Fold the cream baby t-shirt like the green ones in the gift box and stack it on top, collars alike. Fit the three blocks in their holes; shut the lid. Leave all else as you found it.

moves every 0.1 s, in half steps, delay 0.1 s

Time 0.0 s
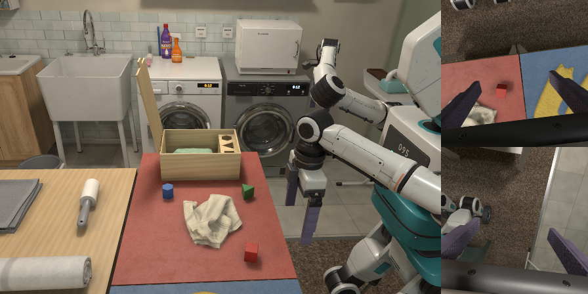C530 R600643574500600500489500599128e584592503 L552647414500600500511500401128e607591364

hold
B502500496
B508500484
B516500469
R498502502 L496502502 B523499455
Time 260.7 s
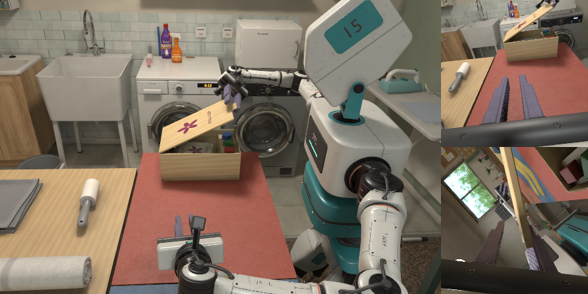C530 R512626543497513401574567507039e588623613 L482643409482531593598500519020e570625343

R518546503500500502500
R516544503
R514542503500500502500
R512542501
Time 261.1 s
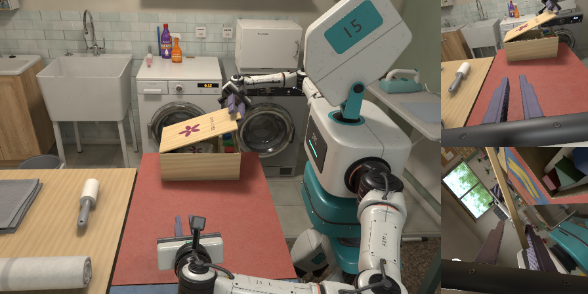C530 R516636544497512401573568506039e593620614 L482643409482531593598500519020e570625343

R510540501500500502500
R508538501
R506534502
R506532502
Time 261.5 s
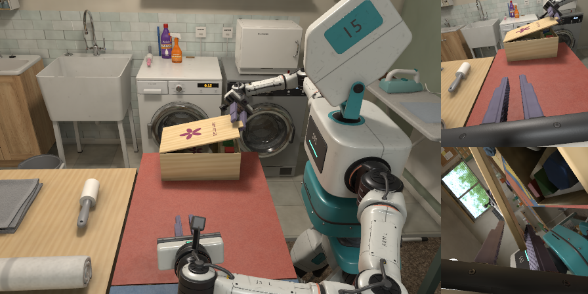C530 R519645544497512401572569506039e594619614 L482643409482531593598500519020e570625343

R504530502500500502500
R504528502
R502526500
R502522500
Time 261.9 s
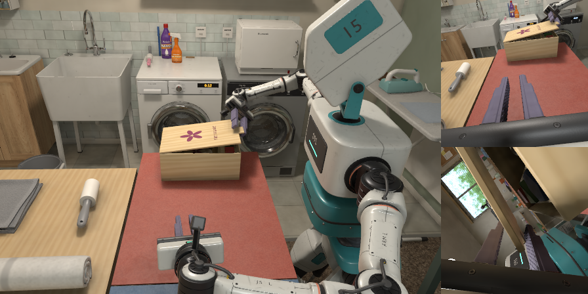C530 R520651544497512401571570506039e593620614 L482643409481531593598500519020e570625343

R500514500
hold
R500500500
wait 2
R500500500
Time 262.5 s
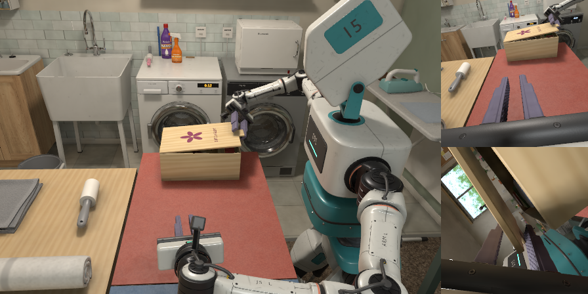C530 R520654544497512401571570506039e593620614 L482643409482531593598500519020e570625343

R500502500500500502500
R498506500
R498506500
R500506500
R500508500
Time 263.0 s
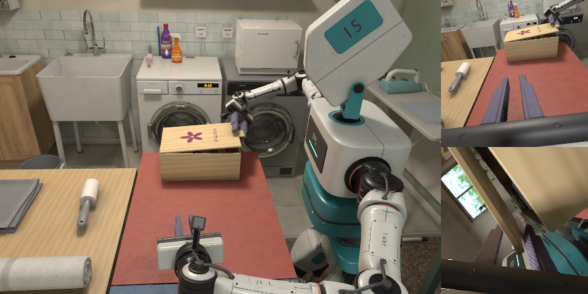C530 R520655544497512401571570506039e593621614 L482643409482531593598500519020e570625343

R500508500
R500508500
R498508500
R498510500
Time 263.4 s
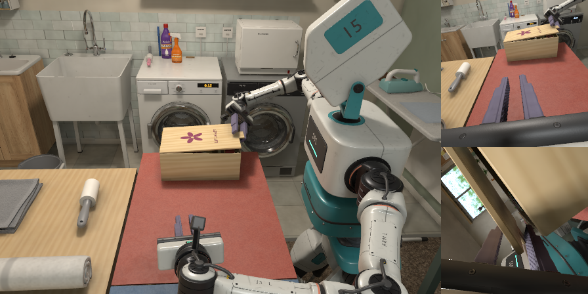C530 R520656544497512401571570506039e592621614 L482643409482531593598500519020e570625343

R500510500500500502500
R500508500
R500508500
R500508500
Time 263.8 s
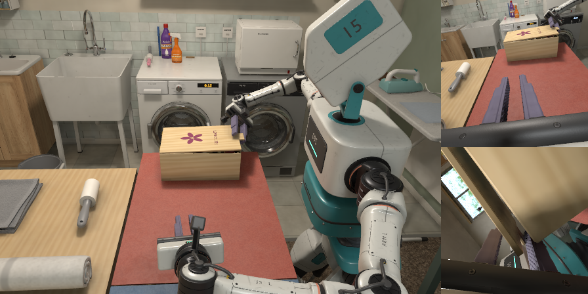C530 R520658544497512401570571506039e592622614 L482643409482531593598500519020e570625343

R500508500
R500508500
R500508500
R500506500
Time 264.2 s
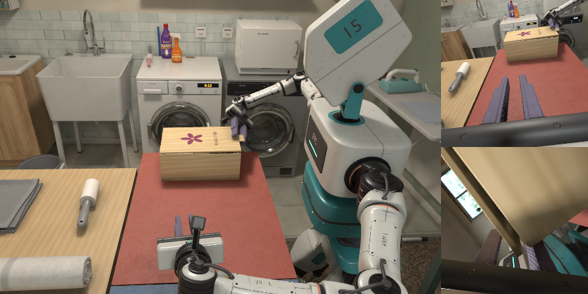C530 R520660544497512401570571506039e591623614 L482643409482531593598500519020e570625343

R500504500
R500504500
hold
hold
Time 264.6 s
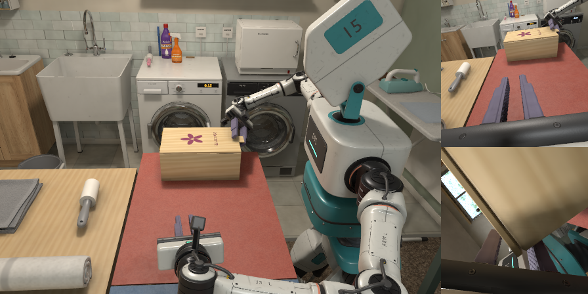C530 R520661544497512401570571506039e591623614 L482643409482531593598500519020e570625343

hold
R510500503500500500522
R519500509
R525498512
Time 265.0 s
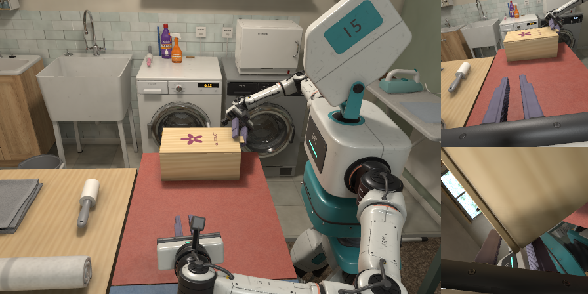C530 R521662545497512401570571506039e592622614 L482643409482531593598500519020e570625343

R527498514
R529498516
R530496520e522486500
R526492526502500496500
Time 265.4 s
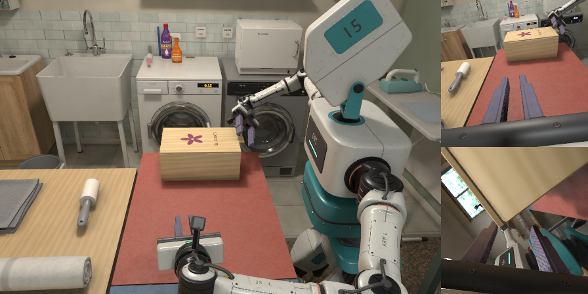C530 R527661548496512401570571506061e595618614 L482643409482531593598500519020e570625343

R525488532502500494500
R523484536501500492500
R521476538499500492500
R519470539499498492500
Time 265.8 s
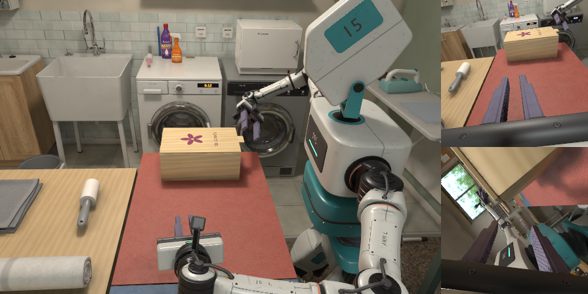C530 R533658556497513401573568507061e600614613 L482643409482531593598500519020e570625343

R515468541501498492500
R511468537501500492500
R509468533499500492500
R506466530499500492500
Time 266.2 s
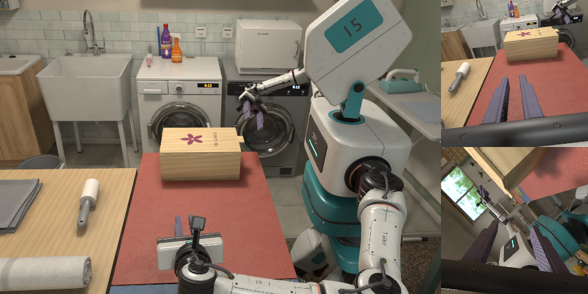C530 R536651564498514401578563507061e603611613 L482643409482531593598500519020e570625343

R506466526499500492500
R504466524500500494500
R504468522500500494500
R503470518502500494500
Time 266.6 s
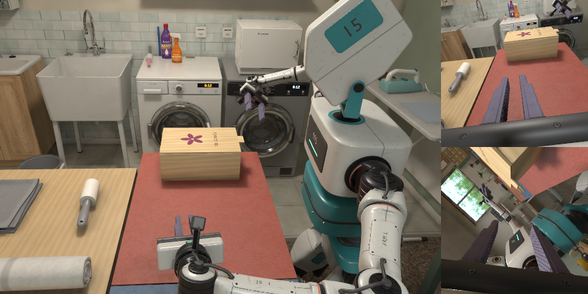C530 R537643570498514401581558507061e605609612 L482643409482531593598500519020e570625343

R501472516502500496500
R499474514500500496500
R499478510
R500488504
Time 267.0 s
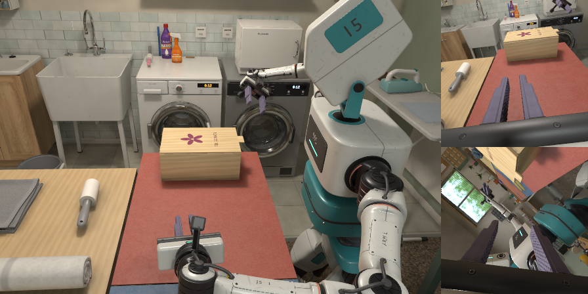C530 R537638573499515401583555507061e605609612 L482643409482531593598500519020e570625343

R500496500500500498500
R500500500
hold
hold
hold
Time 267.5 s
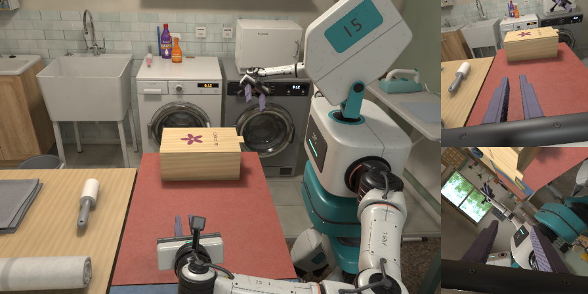C530 R537637574499515401584555507061e605609612 L482643409482531593598500519020e570625343

R500502500
hold
hold
hold
hold
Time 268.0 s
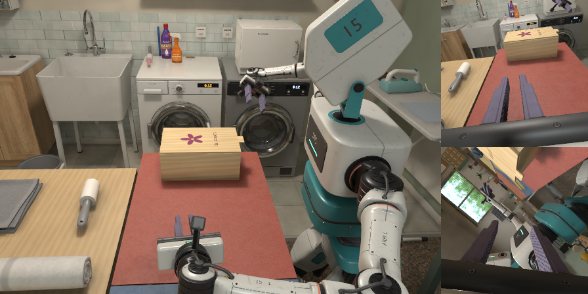C530 R537637574499515401584554507061e605609612 L482643409482531593598500519020e570625343

hold
hold
hold
hold
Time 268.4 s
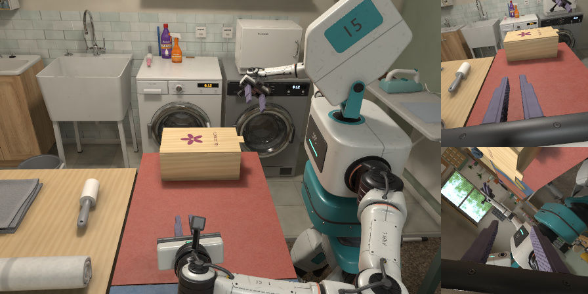C530 R537637574499515401584554507061e605609612 L482643409482531593598500519020e570625343

hold
hold
hold
hold
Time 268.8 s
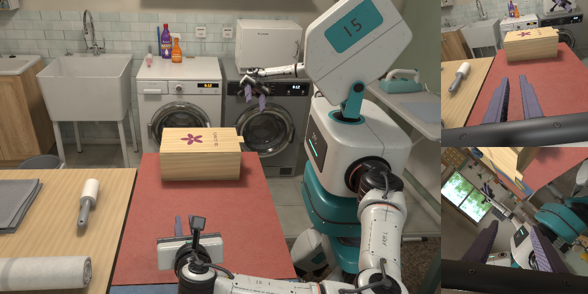C530 R537637574499515401584554507061e605609612 L482643409482531593598500519020e570625343

done
